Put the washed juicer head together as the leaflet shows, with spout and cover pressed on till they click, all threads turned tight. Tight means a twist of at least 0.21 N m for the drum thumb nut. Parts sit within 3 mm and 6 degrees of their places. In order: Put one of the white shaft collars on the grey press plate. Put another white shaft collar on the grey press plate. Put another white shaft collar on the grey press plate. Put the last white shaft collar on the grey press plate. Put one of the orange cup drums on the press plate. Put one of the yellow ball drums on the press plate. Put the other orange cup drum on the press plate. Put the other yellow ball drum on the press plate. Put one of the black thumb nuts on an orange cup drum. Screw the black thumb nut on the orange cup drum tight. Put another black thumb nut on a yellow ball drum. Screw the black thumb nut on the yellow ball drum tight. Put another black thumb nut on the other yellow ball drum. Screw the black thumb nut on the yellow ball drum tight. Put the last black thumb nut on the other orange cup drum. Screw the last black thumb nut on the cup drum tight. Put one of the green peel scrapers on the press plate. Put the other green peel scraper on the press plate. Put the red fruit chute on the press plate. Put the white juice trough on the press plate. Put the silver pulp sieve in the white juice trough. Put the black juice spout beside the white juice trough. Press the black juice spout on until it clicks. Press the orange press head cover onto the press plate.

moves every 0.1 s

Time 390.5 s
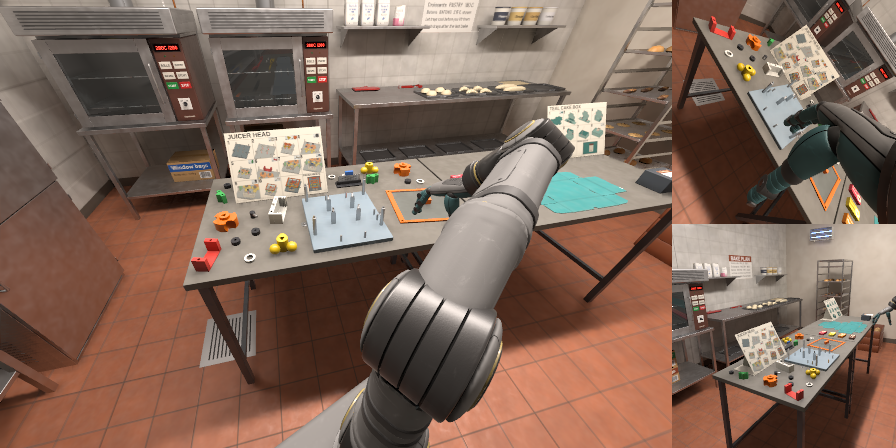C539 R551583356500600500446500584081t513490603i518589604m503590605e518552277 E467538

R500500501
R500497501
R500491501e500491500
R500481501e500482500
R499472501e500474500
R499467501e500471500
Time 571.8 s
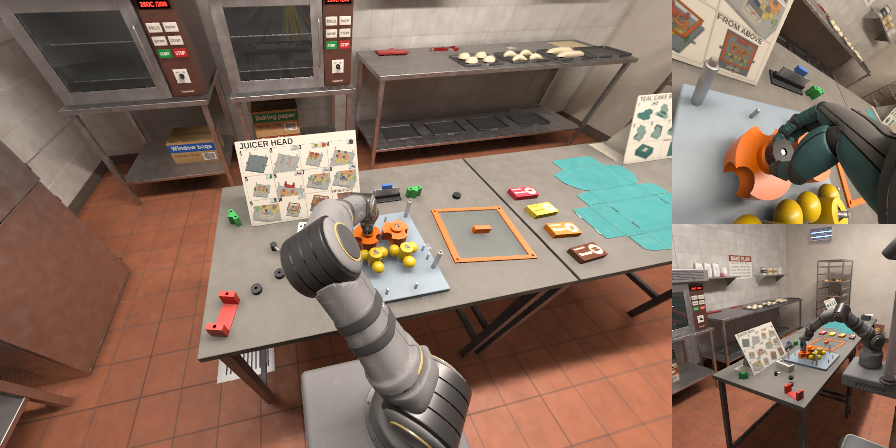C547 R525657390498600500555501584021t504522603i519553605m504559605e496572300 E488547

R503498499500527498500
hold
Rt516529489i498484493
hold
hold
hold
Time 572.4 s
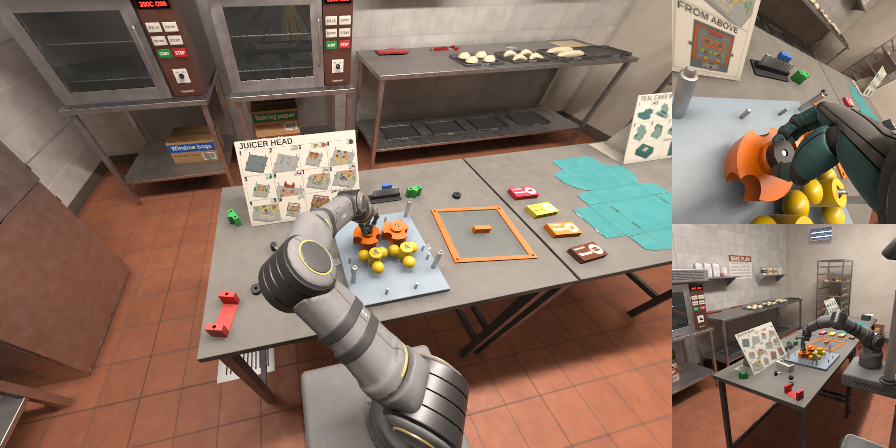C547 R525657390499600501568500573020t502522603i519552605m504559605e487581299 E488547

Rt509515497i498492497m500493498
R505497497t499500500i499500500m500499500
Rt500499500i500501500m500501500
R504496496t500499500i500501500m500502500
R502488495499499499500t500499500i500501500m500502500
R497481491499497499500i499498500m500501500
R483479483499493500500t502494500i499505499m500506500
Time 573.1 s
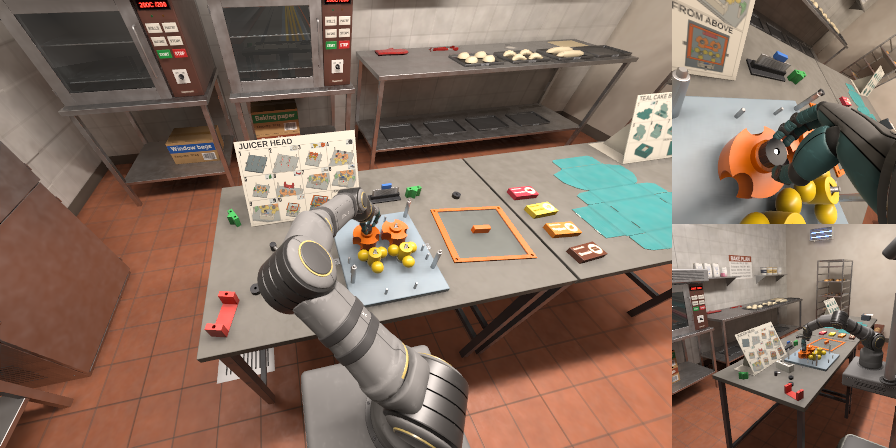C547 R525654390500600501568500573027t501520603i520558606m505562605e487579298 E488547

R470482472499488500500t507490501i498510499m499509500
R456492467499484500500t509491501m499507499
R446500468500481500500t508495501i499507500m499502500
R438509477500480500500m500499500
R434513488500479500500t503500500
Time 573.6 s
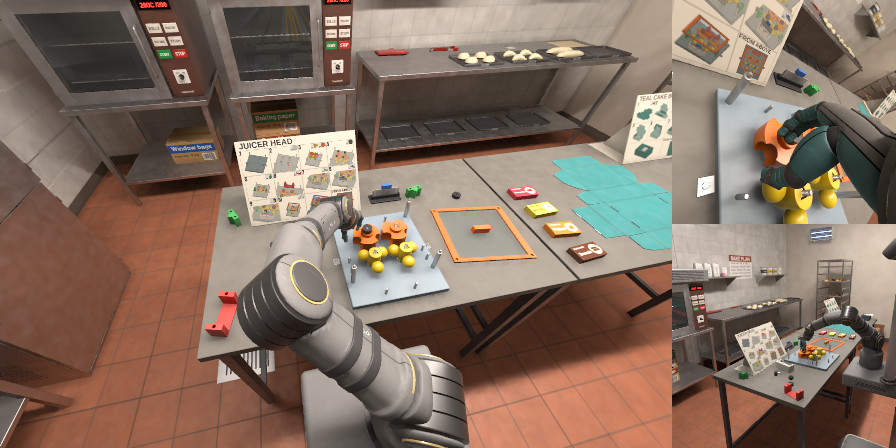C547 R509651379500600501552500585045t511511604i518567605m504569605e486572284 E488547

R434516502499480500500m500499500
R437517513499480500500
R449519517500484500500
R464520516500488500500
R479516510
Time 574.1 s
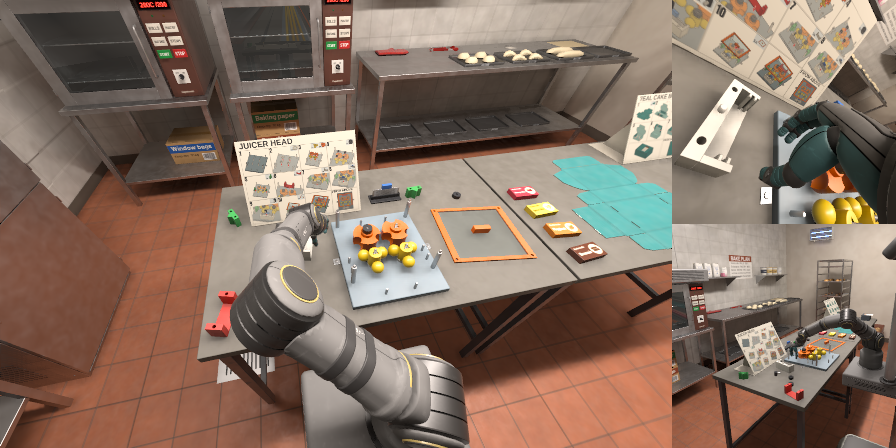C547 R486658382501600500530500595044t512511604i518567605m504568605e483576286 E488547

hold
R497503502500499501500
hold
hold
hold
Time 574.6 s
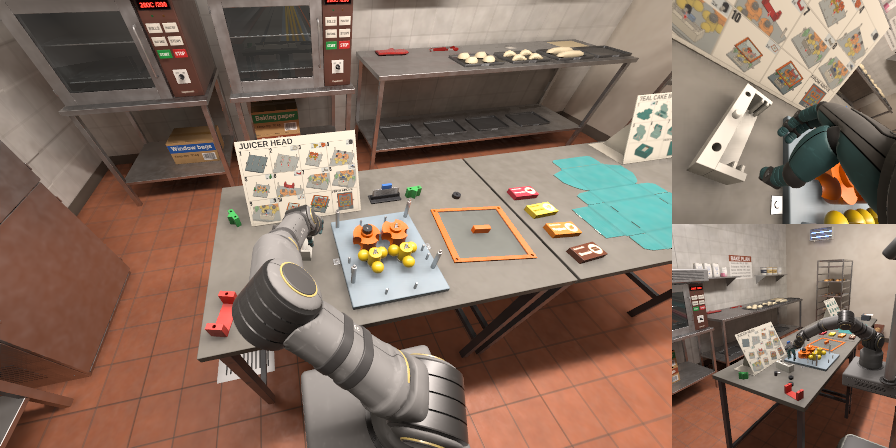C547 R483660383500600500527500596044t512511604i518567605m504568605e483577287 E488547

hold
hold
hold
R502499501
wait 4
B496498500
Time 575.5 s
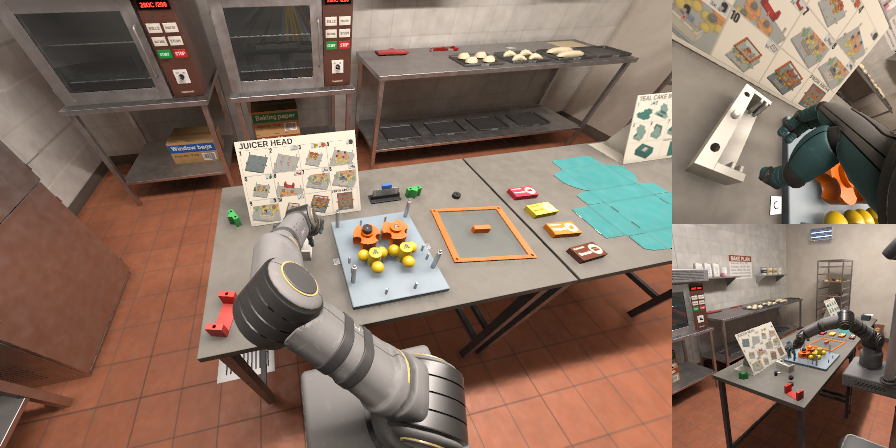C547 R484660383500600500527500596044t512511604i518567605m504568605e483577288 E488547

B486492500
B472484500
B463478501
B462478501
B471483500
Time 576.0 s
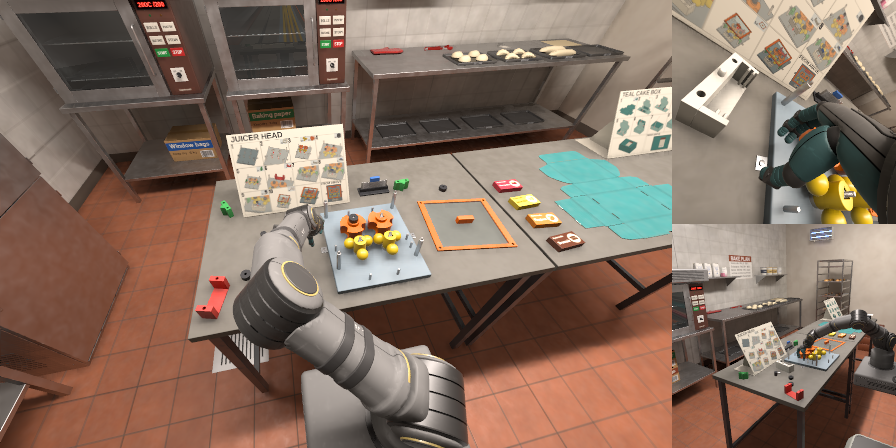C547 R483659384500600500528500596044t512511604i518567605m504568605e481577290 E488547

B485491500
hold
hold
hold
hold
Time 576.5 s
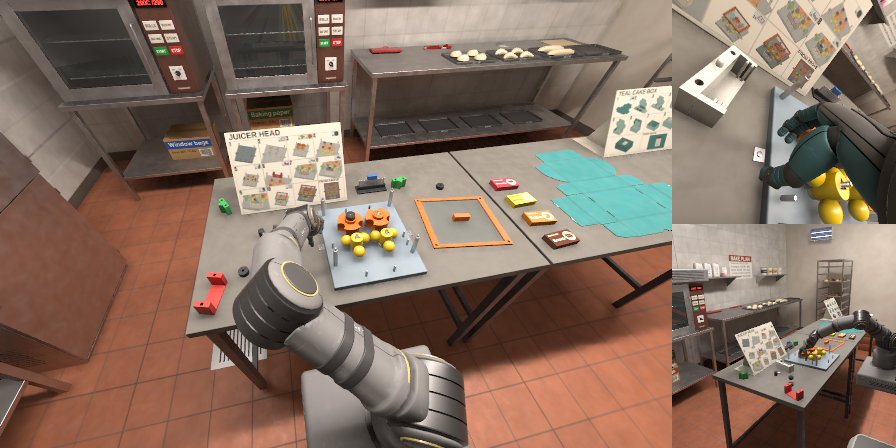C547 R484660383500600500527500596044t512511604i518567605m504568605e483577287 E488547

hold
hold
R489501494500496500500
R477503488500491500500
R459506481500485500500
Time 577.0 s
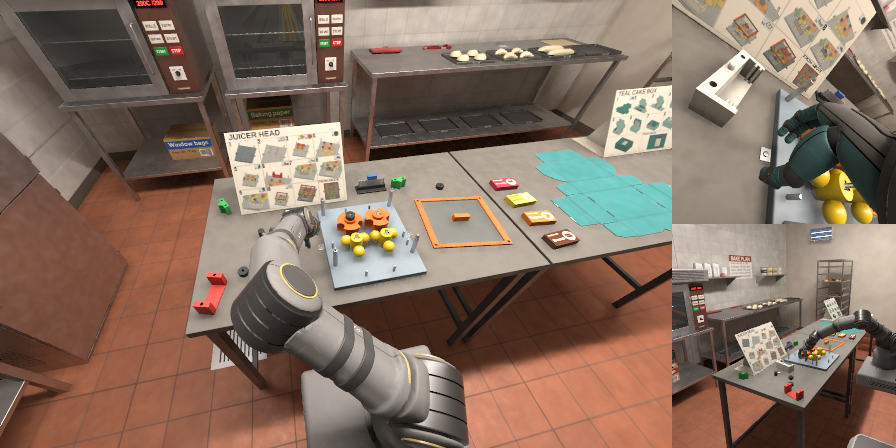C547 R480660381500600500523500597044t512511604i518567605m504568605e483577286 E488547

R446508479500481500500
R435509481500478500500
R430509486500477500500
R429510493500477500500
R433512499500478501500
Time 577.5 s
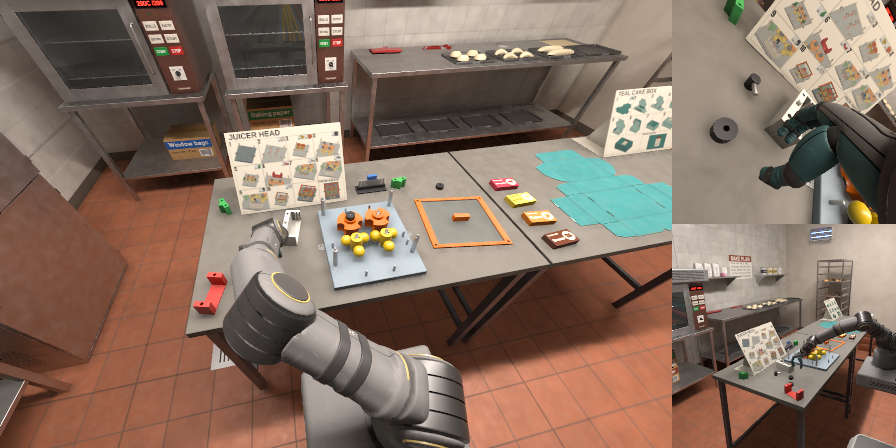C547 R454664376501600500493500600044t512511604i518567605m504568605e481579284 E488547

R447517502500483501500
R465521503500488501500
R482518503
hold
hold
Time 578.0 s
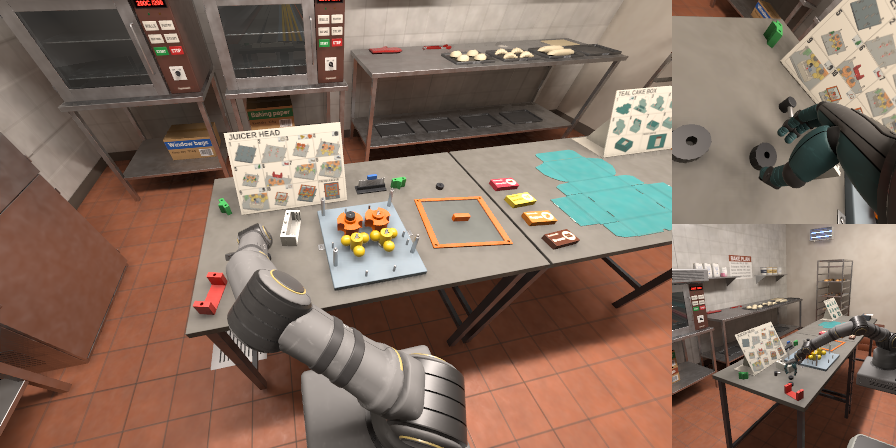C547 R442670376500600500480500598044t512511604i518567605m504568605e479585289 E488547

hold
hold
R500506500t501503500i499497500m500497500
R500512499t501505500i499495500m500495500
R500516499m500495500
R501516500t500504500i500495500m500495500
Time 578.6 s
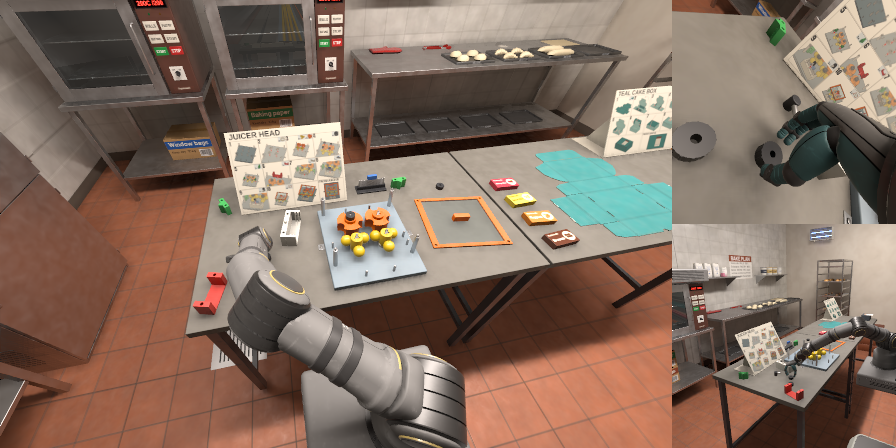C547 R442673376500600500480500598036t513515604i517563605m504564605e478586289 E488547

R501511500t500503500i500495500m500495500
Rt500503500m500495500
Rt500503500i500496500m500495500
Rt500503500i500496500m500495500
Rt500499500i500496500m500499500
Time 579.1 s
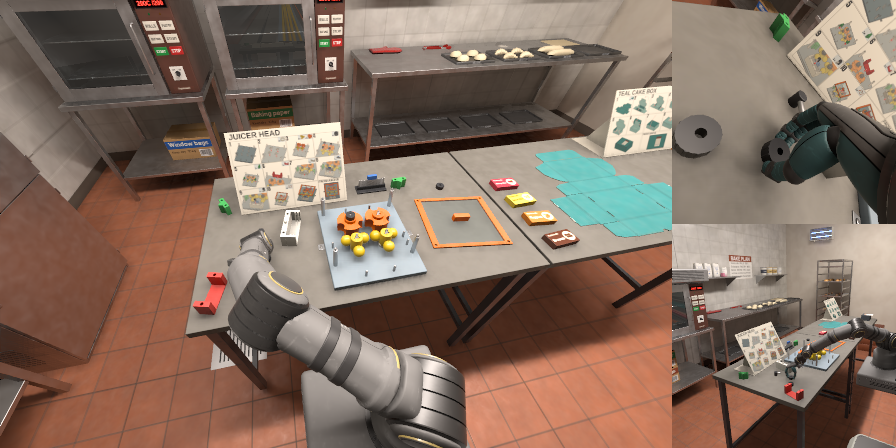C547 R442676376500600500480500598027t513518604i517558605m504557606e478588290 E488547

R501500501t500501500i500499500m500499500
Rt500506499i500498499m500499499
R501499501t501511499i500496499m500497499
R501493500
R501485500i500495499m500496499
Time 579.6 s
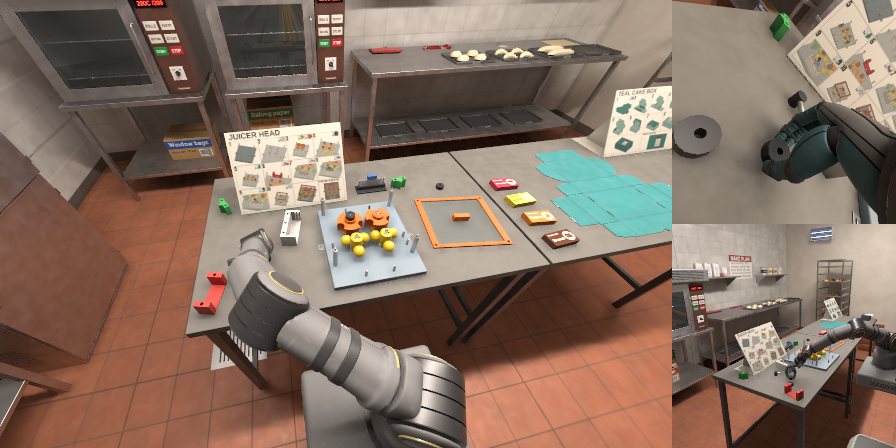C547 R442676376500600500480500598025t513519604i518557605m504557605e478588290 E488547

R501480500t500509498i500493498m500495498
R501479501m500495499
R501484501
hold
hold
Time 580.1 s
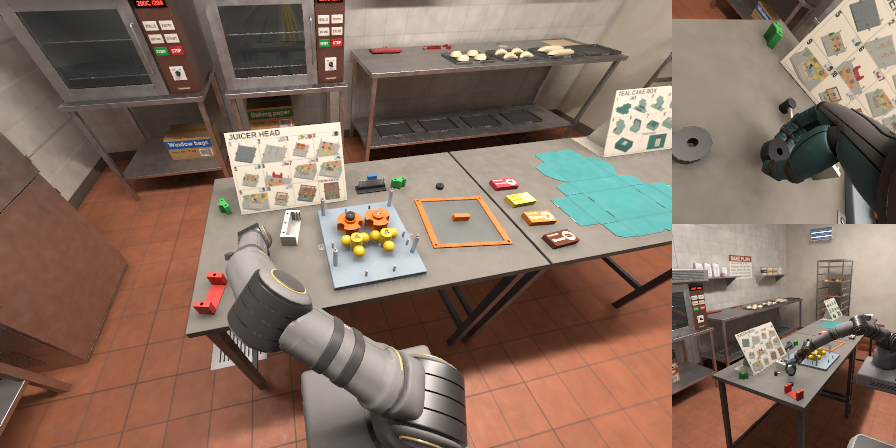C547 R442669376500600500480500598025t513519604i518556605m503556606e479584289 E488547

hold
hold
R513494502500496500500
R527489504499491500500
R546483506499485500500
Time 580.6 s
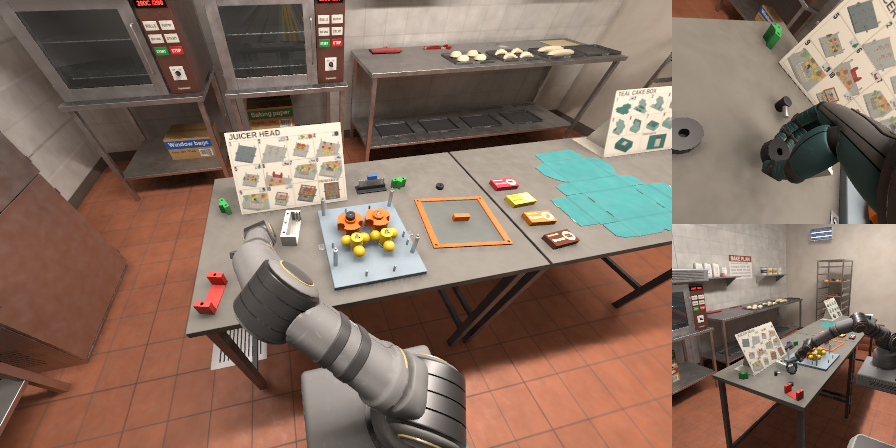C547 R447668377500600500475500597025t513519604i518556605m503556606e482581290 E488547

R559479507499480500500
R567477508500476500500
R570476509500474501500t500511498e592461535
R570475510501474501500e593472528
R571476510501474501500
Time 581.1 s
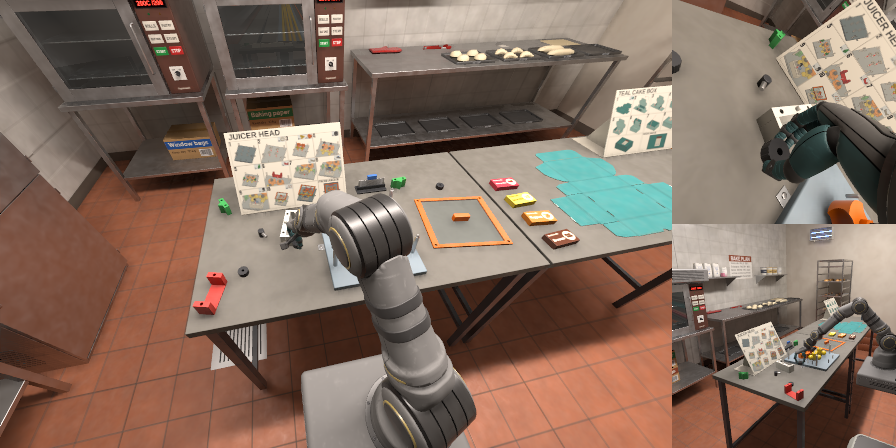C547 R472660380500600499447501585025t513519604i518556605m503556606e511564304 E488547

R572476510501474500500
R573477510501474500500
R574478510500474501500
R574479510500474501500
R575482510500473501500
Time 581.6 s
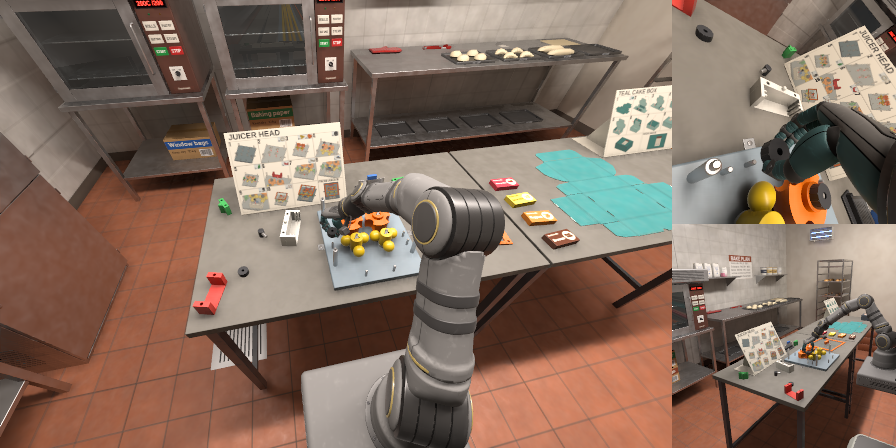C547 R500651383500600500421500561025t513519604i518556605m503556606e538562306 E488547

R576484510500473500500
R576487510500473500500
R576489509500474500500
R573492509499475500500
R569496508499476500500
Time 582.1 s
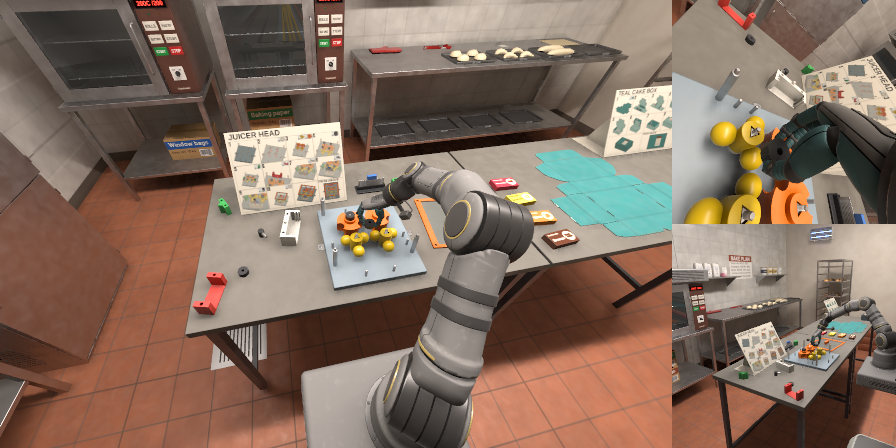C547 R529647387500600500404500529025t513519604i518556605m503556606e552568310 E488547

R554506506499481500500
R538515504500487500500
R520516502t501511497
hold
R503505500
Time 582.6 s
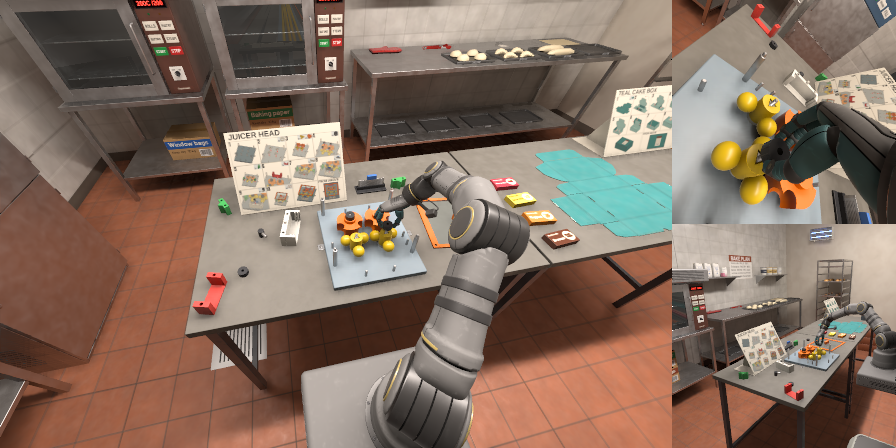C547 R541651389499600500401499515024t513519604i518556605m503556606e558577315 E488547

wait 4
R500499500
hold
R499499500
hold
hold
R499500500
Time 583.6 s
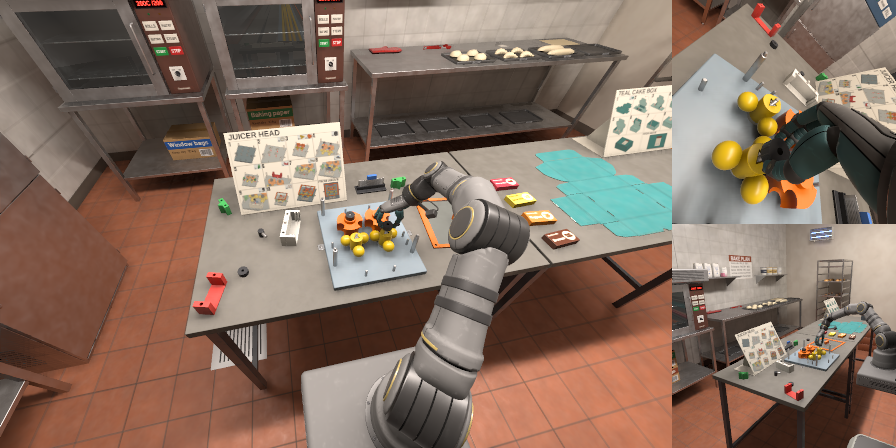C547 R541651389500600500401500515024t513519604i518556605m503556606e558577315 E488547

R500502499
R500505499
R500509499
R500512500
R500512500
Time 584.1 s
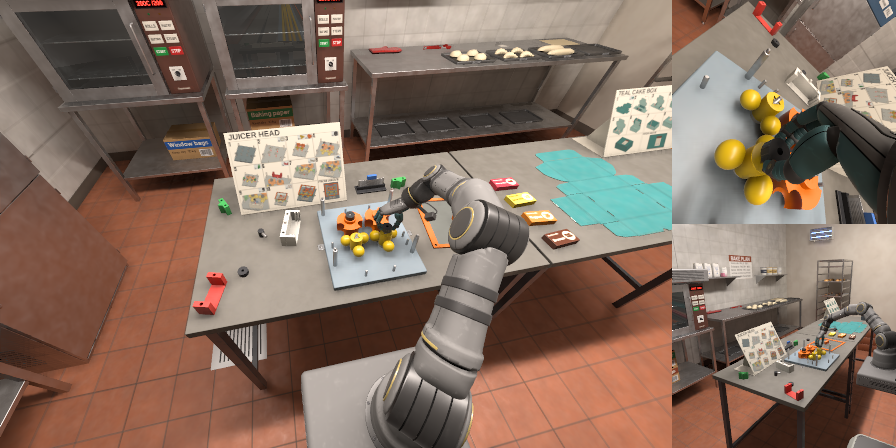C547 R541654388500600500401500515024t513519604i518556605m503556606e558577315 E488547

R500509500
hold
hold
hold
R499501501499521499500t502513497i499492498m501495498e494483490
R499501501499542499500t502514497
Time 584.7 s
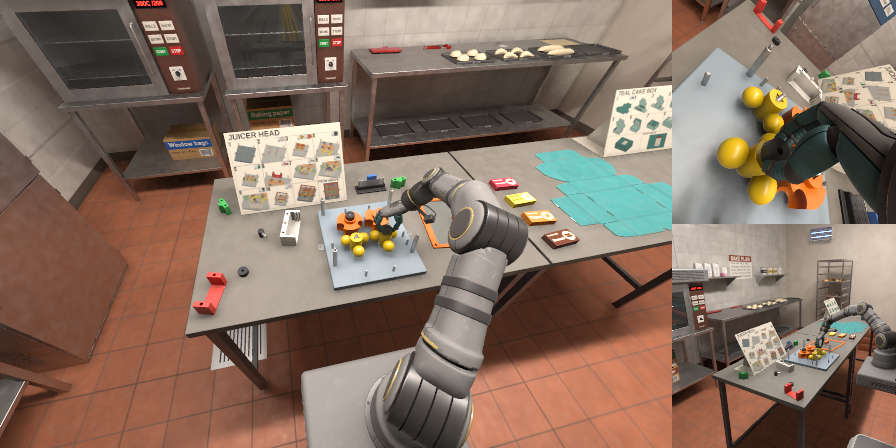C547 R541655388500600500402500518024t513519604i518556605m503555605e558578315 E488547

R499500501500561500500
R500500501500568500500
R501501500500571500500t501515497i500494499
R501501500500570500500
R501501500500563500500
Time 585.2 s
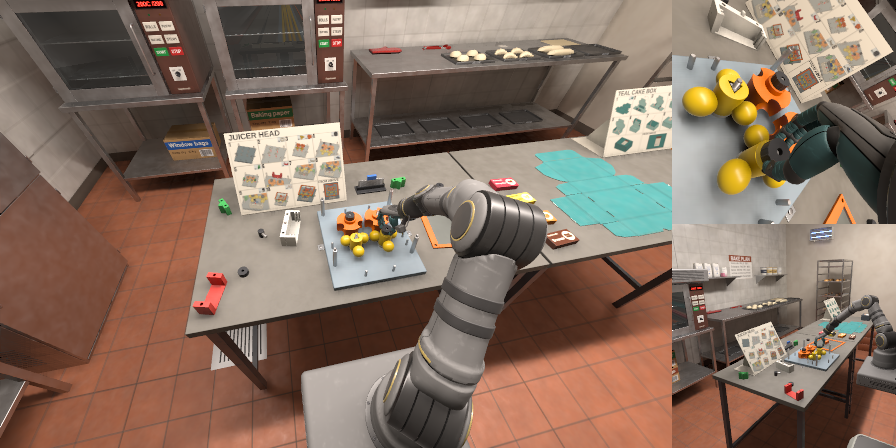C547 R541656389500600499450501586024t513518604i518556605m504555605e550563305 E488547

R501501500501555500500
R500501500501549500500
R500502500501545500500i499492498e435498500
R500502500500544500500e428506501
R500501500500543499500
